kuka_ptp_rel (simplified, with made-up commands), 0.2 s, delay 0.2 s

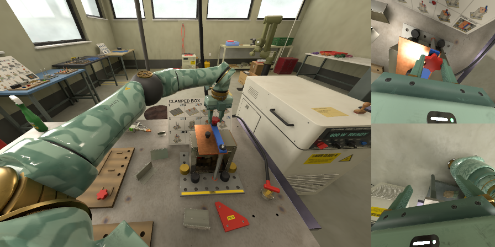R joints 48 120 -53 129 -101 84 -74, 266 -480 251, -1 0 -100, -91 42 1, 110. L joints 107 20 -101 53 -113 107 41, 630 194 267, 0 0 -100, 69 -73 0, 39. Torso joints 310. Base. Head 33 37. Camera 149 47 610, 67 44 -60, 55 -84 0

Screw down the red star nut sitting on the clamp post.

L: PTP_REL {A1 0.66, A2 -0.60, A3 -1.77, A4 -0.57, A5 1.78, A6 -0.73, A7 -22.97}
L: GRIP(30.0)
